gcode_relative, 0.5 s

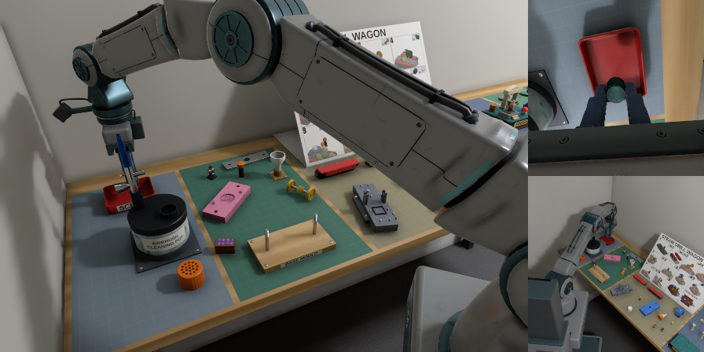R 729 -193 868, 0 0 -100, 63 -78 0, 22. Base. Camera 233 294 1267, 32 -77 -55, -93 -36 -3

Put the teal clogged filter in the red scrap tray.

G91 G1 X4.1 Y1.7 Z-9.0 A0.0 B0.0 C0.0 S12.4
